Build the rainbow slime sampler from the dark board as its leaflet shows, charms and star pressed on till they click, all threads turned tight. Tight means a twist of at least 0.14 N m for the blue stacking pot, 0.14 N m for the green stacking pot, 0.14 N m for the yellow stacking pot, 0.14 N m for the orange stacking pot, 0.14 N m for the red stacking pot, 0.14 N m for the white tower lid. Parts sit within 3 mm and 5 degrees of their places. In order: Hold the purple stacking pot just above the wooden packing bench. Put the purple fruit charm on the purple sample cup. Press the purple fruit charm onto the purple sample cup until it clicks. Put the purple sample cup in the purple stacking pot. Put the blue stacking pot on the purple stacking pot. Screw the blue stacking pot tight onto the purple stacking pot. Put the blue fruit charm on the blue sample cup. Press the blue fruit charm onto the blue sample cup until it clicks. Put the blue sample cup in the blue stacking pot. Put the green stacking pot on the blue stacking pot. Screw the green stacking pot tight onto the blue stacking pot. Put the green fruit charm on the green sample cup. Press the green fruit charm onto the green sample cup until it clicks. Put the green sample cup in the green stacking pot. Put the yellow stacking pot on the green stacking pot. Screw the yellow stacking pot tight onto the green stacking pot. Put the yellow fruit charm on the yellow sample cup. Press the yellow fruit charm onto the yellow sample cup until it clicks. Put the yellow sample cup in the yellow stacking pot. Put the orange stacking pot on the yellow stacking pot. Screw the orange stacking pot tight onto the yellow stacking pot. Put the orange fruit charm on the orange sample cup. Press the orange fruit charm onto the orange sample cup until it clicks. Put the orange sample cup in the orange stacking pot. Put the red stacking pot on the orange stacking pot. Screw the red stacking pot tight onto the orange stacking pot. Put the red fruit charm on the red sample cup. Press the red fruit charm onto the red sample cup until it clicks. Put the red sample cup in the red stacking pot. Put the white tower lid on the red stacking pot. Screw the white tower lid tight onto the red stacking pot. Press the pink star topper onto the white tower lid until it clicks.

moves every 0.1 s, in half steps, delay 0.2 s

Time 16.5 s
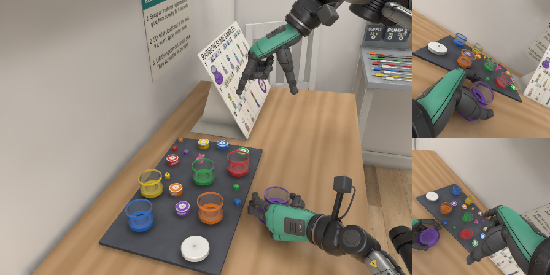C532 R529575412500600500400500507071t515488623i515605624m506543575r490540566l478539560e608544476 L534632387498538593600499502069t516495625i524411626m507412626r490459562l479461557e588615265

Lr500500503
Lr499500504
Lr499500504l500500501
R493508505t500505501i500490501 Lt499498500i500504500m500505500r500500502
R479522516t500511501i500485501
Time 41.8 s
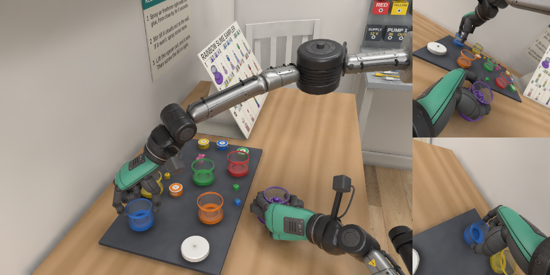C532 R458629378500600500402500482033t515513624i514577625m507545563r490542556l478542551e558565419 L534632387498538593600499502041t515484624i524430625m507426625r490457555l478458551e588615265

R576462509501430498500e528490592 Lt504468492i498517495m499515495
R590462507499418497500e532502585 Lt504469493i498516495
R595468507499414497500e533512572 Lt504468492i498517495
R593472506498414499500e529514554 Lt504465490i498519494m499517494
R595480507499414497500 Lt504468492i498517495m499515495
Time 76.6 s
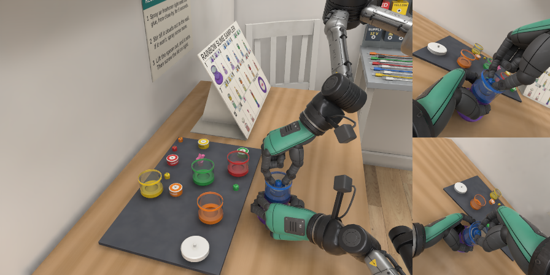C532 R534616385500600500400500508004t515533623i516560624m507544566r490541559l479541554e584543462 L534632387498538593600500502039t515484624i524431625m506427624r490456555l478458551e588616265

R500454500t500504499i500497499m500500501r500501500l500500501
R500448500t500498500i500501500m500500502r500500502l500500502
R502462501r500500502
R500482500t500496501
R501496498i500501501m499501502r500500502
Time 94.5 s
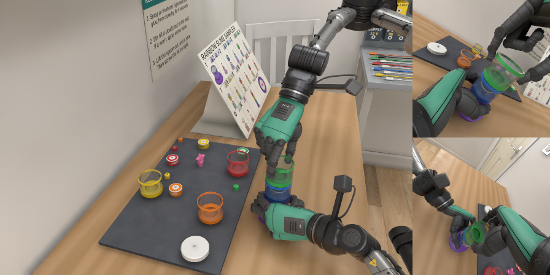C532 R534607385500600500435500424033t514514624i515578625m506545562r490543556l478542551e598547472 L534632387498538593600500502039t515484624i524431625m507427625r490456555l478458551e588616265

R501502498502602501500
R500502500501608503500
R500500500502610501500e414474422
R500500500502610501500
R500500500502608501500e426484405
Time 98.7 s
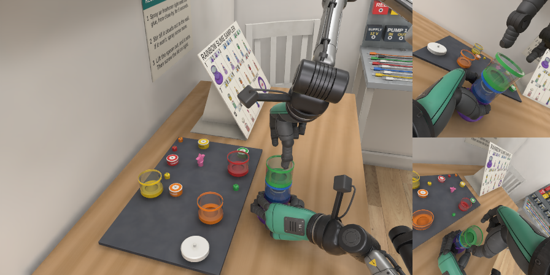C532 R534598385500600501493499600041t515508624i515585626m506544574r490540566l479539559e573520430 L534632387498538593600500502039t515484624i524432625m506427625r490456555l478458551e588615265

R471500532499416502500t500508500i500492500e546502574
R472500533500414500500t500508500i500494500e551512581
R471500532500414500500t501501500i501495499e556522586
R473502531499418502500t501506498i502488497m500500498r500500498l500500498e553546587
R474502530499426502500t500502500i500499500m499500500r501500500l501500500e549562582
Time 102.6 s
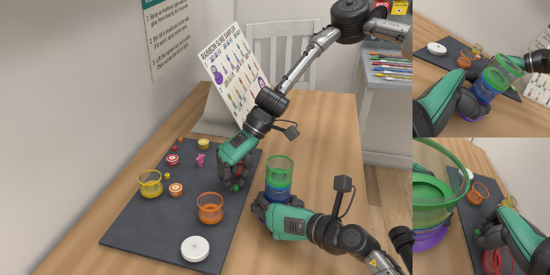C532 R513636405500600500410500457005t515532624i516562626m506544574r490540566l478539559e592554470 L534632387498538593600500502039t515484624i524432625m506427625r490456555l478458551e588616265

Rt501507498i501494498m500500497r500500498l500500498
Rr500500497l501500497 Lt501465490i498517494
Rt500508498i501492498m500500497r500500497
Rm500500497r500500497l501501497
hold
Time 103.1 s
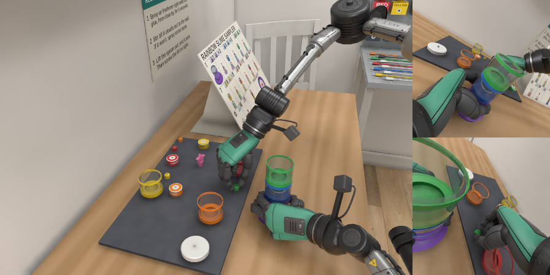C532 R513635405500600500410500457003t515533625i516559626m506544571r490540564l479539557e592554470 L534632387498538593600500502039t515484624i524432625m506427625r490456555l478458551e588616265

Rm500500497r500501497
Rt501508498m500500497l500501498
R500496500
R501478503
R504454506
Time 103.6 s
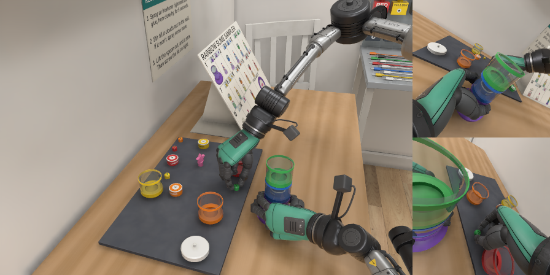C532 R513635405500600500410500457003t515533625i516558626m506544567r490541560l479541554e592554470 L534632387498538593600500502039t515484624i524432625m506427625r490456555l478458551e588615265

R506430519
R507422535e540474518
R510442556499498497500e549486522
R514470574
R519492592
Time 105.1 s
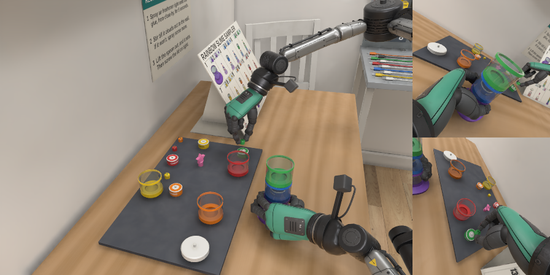C532 R520625442500600500410500456003t515533625i516558626m506544567r490541559l479541553e618557480 L534632387498538593600500502039t515484624i524432625m506427625r490456555l478458551e588615265

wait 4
R500498500
hold
hold
hold
R502510496
R505520494499500502500
R504520496
R503514499
R497510501
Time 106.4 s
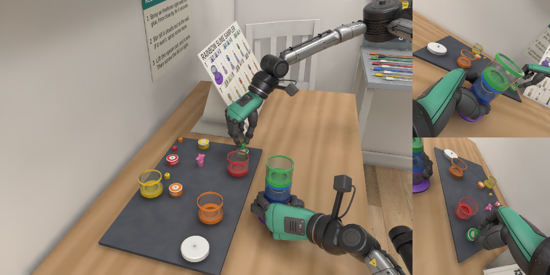C532 R520628441500600500410500456003t515533625i516558626m506544567r490541559l479541553e618558480 L534632387498538593600500502039t515484624i524432625m506427625r490456555l478458551e588615265

R497508501
R497506501
R500506500
hold
R500504500
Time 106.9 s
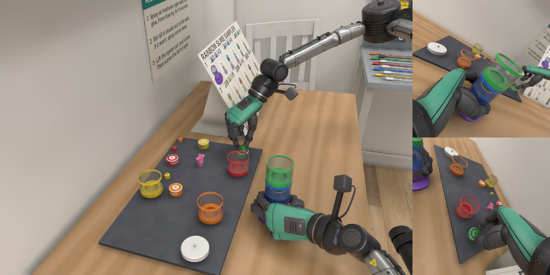C532 R520630442500600500410499456003t515533625i516558626m506544567r490541559l479541553e618558480 L534632387498538593600500502039t515484624i524432625m506427625r490456555l478458551e588615265

hold
hold
R500498500
R500494500
Rt502508498i501494498r499501499
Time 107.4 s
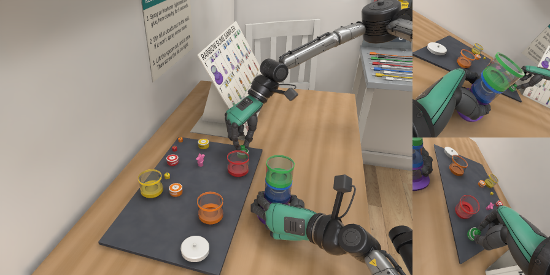C532 R520630442500600500410500456003t515533625i516558626m506544567r490541559l479541553e617558480 L534632387498538593600500502039t515484624i524432625m506427625r490456555l478458551e588615265

hold
R500500500
R500504500
R500506500
R502506501
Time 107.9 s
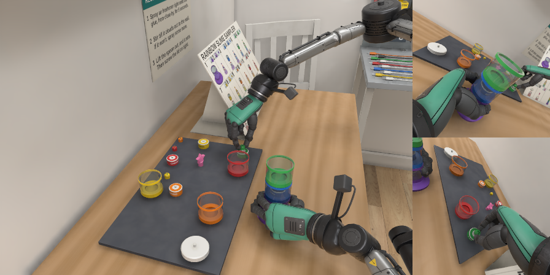C532 R520630441500600500410500456003t516533625i516558626m506544567r490542559l479541553e618558480 L534632387498538593600500502039t515484624i524432625m506427625r490456555l478458551e588615265

R502506501
hold
hold
R501500498
R501494498
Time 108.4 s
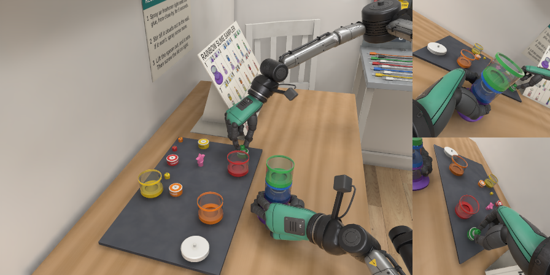C532 R520630442499600500410499456003t516533625i516558626m506544567r490542559l479541553e618558480 L534632387498538593600500502039t515484624i524432625m506427625r490456555l478458551e588615265

R502494501
R502496501
R503500499
R501504498
R500508500
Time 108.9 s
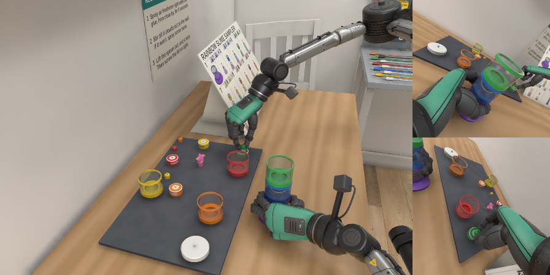C532 R520629442500600500410500456003t516533625i516558626m506544567r490542559l479541553e618558480 L534632387498538593600500502039t515484624i524432625m506427625r490456555l478458551e588615265

R500508500
hold
hold
hold
hold
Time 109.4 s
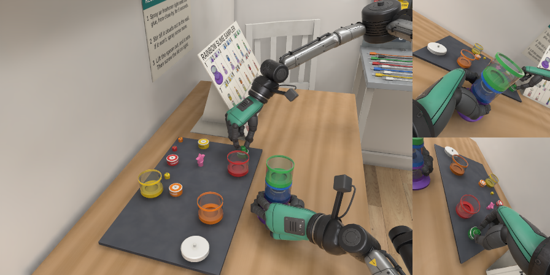C532 R520631441500600500410500456003t516533625i516558626m506544567r490542559l479541553e618558480 L534632387498538593600500502039t515484624i524432625m506427625r490456555l478458551e588615265

hold
R500502500
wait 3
Rt500504499i501497499
Rt500499500i500499500
Ri500501500
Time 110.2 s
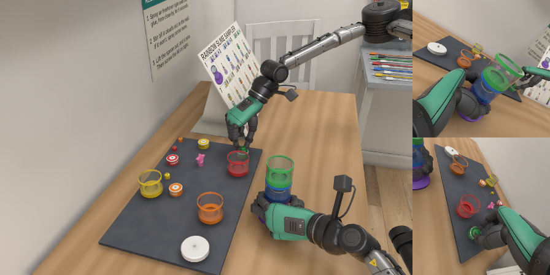C532 R520631441500600500410500456003t516533625i516559626m506544567r490542559l479541553e618558480 L534632387498538593600500502039t515484624i524432625m506427625r490456555l478458551e588615265

Rt500498500i499501500
Rt500498500i499502500
Rt500497500i499503500
Rt500497500i500506499m500500502r500500502l500500502
Ri500504499r500499505l500500503
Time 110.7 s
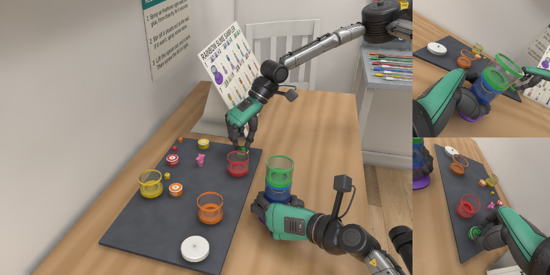C532 R520631441500600500410500456006t516531625i515560626m506544567r490542559l479541553e618558480 L534632387498538593600500502039t515484624i524432625m506427625r490456555l478458551e588615265

Rm500500502
Rm500500502r500499504
Rm500500502r500500502l500500502
Rt500500499m500500502r500500502
Ri500499500m500500502
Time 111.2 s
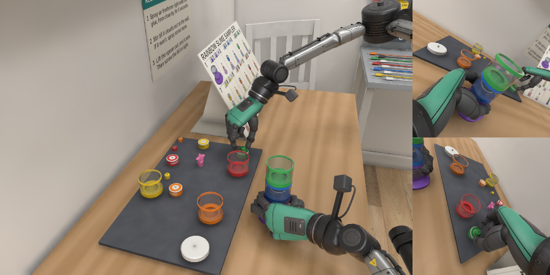C532 R520631442500600500410500456011t516528625i515565625m507544569r490540564l478541556e618558480 L534632387498538593600500502039t515484624i524432625m506427625r490456555l478458551e588615265

Rm500500502l500499501
Rt499500500m500500502
Rm500500502
Rm500500502l501499501
R502490501
R502472501
R492466494
R478480485
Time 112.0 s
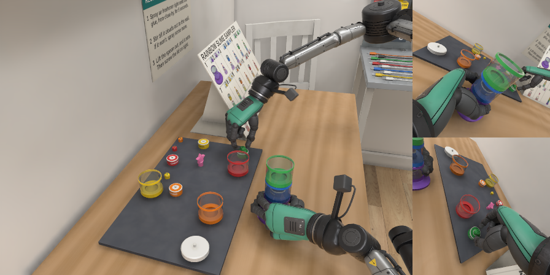C532 R520630442500600500410500456011t515528624i515565625m507543574r490540566l479539559e618558480 L534632387498538593600500502039t515484624i524432625m506427625r490456555l478458551e588615265

R475498483
R485508490
R496514498
R502520501
R502524501
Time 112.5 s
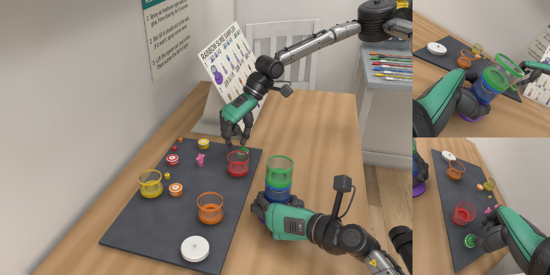C532 R516627439500600500410500456011t515528624i515565625m507543574r490540566l479539559e614557479 L534632387498538593600500502039t515484624i524432625m506427625r490456555l478458551e588615265

R502534501
R502540501
R502542501t501503501
R503544504
hold
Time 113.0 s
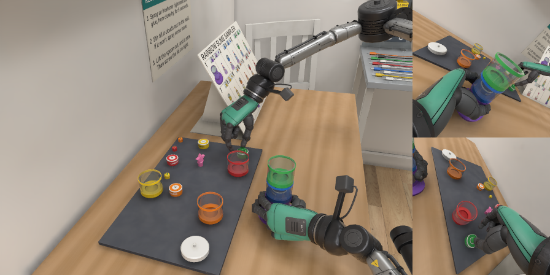C532 R516628439499600500410499456013t513526624i515565625m507543574r490540566l479539559e613557479 L535632387498537593600500502039t515484624i524432625m506427625r490456555l478458551e588615265

Rt503505501
hold
R502532505t504506500
R502508505
R504492504t504506500
R505486503498500504500
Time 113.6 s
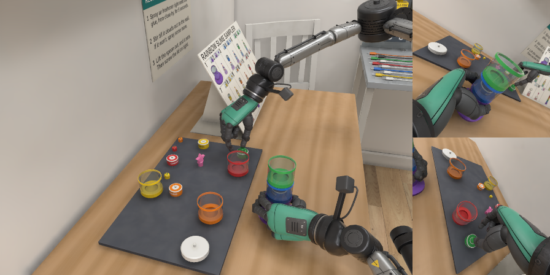C532 R516628439501600501410501456012t514527625i515565625m507543574r490540566l479539559e612557479 L535632387498537593600500502039t515484624i524432625m506427625r490456555l478458551e588615265

R513484504t501502499
R522492509t499497499
R521500511t498496500
R511506505
R502514501
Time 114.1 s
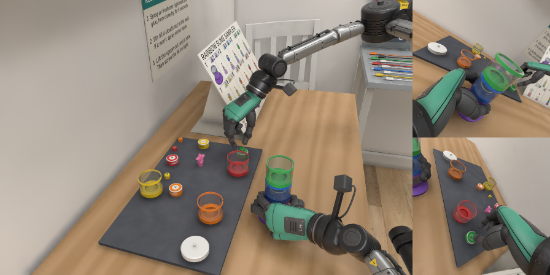C532 R518626440500600500410500456006t517533624i515565625m507543574r490540566l479539559e617558480 L534632387498537593600500503039t515484624i524432625m506427625r490456555l478458551e588615265

R498524499
R500524500
hold
hold
R500500500
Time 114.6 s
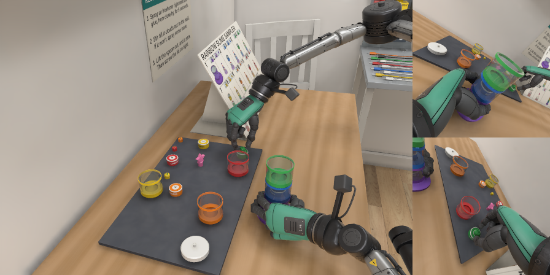C532 R520630441500600500410500456010t515529625i515565625m507543574r490540566l479539559e618559480 L534632387498537593600500502039t515484624i524432625m506427625r490456555l478458551e588615265

hold
Rt500506500i500496500
hold
Rt499506500i500496500
Rt499505500i500496500
Rt500501500i500499500
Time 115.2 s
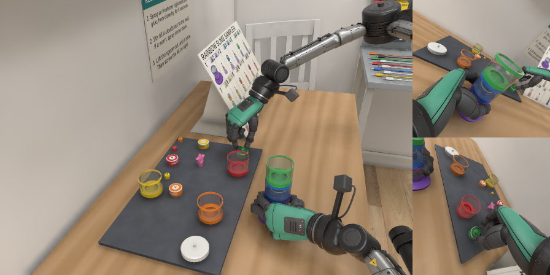C532 R520630441500600500410500456004t515534625i515562625m507543574r490540566l479539559e618559480 L534632387498538593600500502039t515484624i524432625m506427625r490456555l478458551e588615265

Rt501505498i501495498m500500499r500500499l500500499
Rt501506498i501494498m500500497r500500497l500500497
Rt501507498i501493498
Rm500500497r500500497l501500497
Rm500500497r500500497l501501498
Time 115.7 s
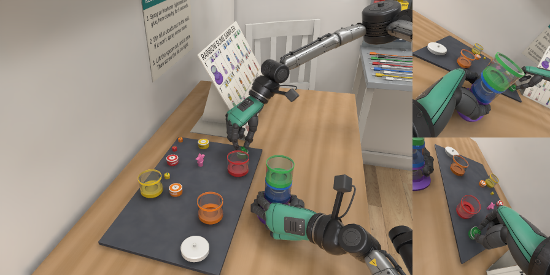C532 R520630441500600500410500456002t515535625i516560625m507544572r490540564l479539557e618559480 L534632387498538593600500502039t515484624i524432625m506427625r490456555l478458551e588615265

Rm500500497l500501498
R501490498
R502470496m500500497r500501498l500501499
R503446486
R507428468500502500500
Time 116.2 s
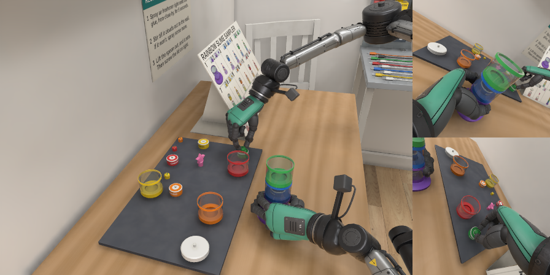C532 R521629441500600500410500456001t515535625i516560625m507544568r490540561l478540554e618559480 L534632387498538593600500502039t515484624i524432625m506427625r490456555l478458551e588615265

R513424446
R517430430501504498500
R518440419501504498500e483480498
R520444414500504500500e475474496
R521446412500504500500
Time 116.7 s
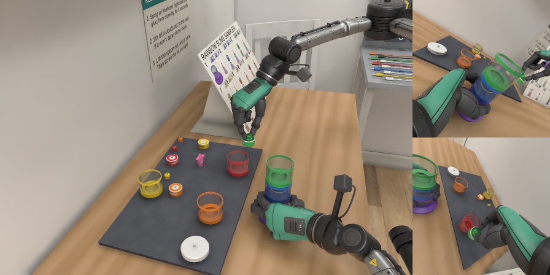C532 R523612429500600500409500458001t515535625i516560625m507544566r490541559l478541554e620557480 L534632387498538593600500502039t515484624i524432625m506427625r490456555l478458551e588615265

R521448412500504500500
R521448412500504500500
R521448412500504500500
R522460411498504499500e450456475
R521478408498504499500
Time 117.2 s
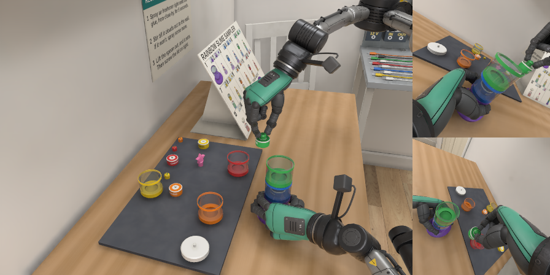C532 R528599408500600500408500461001t515535625i516560625m507544566r490541559l478541554e611550478 L534632387498538593600500502039t515484624i524432625m506427625r490456555l478458551e588615265

R519494420500504500500
R513500442
R507500468
R504500484
R504500493
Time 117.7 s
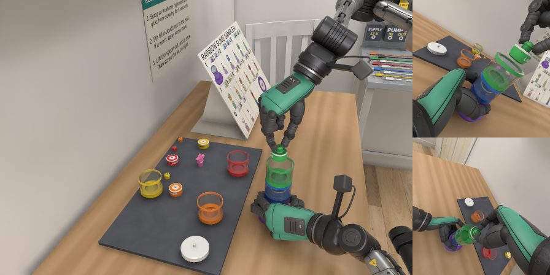C532 R534594387500600500407500465001t515535625i516560625m507544566r490541559l478541554e598541471 L534632387498538593600500502039t515484624i524432625m506427625r490456555l478458551e588615265

hold
hold
hold
R501520503
R500540504
